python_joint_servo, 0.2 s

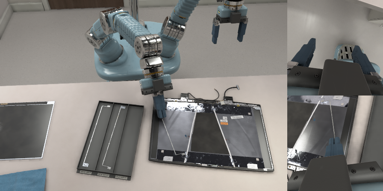R joints -40 50 -27 40 -9 55 15, 738 21 21, 72 10 -68, 15 -99 0, 1. L joints -13 2 -5 72 -21 93 1, 459 321 75, 25 0 -97, -1 -100 0, 90. Torso joints 251. Camera 1211 -85 716, -62 6 -78, 12 99 -1
right.servo_j([-0.694, 0.875, -0.472, 0.695, -0.162, 0.957, 0.253])
right.gripper.move(0.001)
left.servo_j([-0.220, 0.038, -0.094, 1.249, -0.364, 1.628, 0.013])
left.gripper.move(0.090)
torso.move(0.251)

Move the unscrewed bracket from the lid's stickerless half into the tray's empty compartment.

right.servo_j([-0.687, 0.885, -0.468, 0.658, -0.159, 0.982, 0.248])
right.gripper.move(0.003)
